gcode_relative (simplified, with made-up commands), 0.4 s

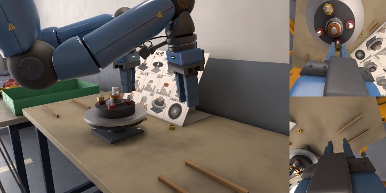R 463 -392 187, 14 -6 -99, -42 -91 0, 34. L 481 -117 165, 0 0 -100, 94 35 0, 20. Base. Camera 37 -733 341, 62 74 -26, 76 -65 -2

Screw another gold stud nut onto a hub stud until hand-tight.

T2 G91 G1 X0.6 Y-0.3 Z-8.0 A0.0 B0.0 C0.0 S0.1
